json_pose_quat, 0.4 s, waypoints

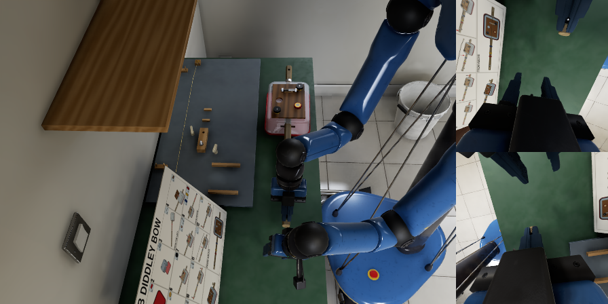R 490 129 107, 8 30 -95, 96 -26 0, 4. L 547 233 108, 27 -29 -92, -92 20 -34, 44. Base. Camera 666 638 1142, -4 -60 -80, -98 16 -8
{"right": {"position": [0.490, 0.129, 0.107], "rotation": [0.094, -0.785, -0.600, -0.125], "gripper": 0.004}, "left": {"position": [0.547, 0.233, 0.108], "rotation": [0.019, -0.599, 0.774, -0.205], "gripper": 0.044}, "base": [0.000, 0.000, 0.000]}

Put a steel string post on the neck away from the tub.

{"right": {"position": [0.487, 0.120, 0.099], "rotation": [0.094, -0.785, -0.599, -0.125], "gripper": 0.000}}
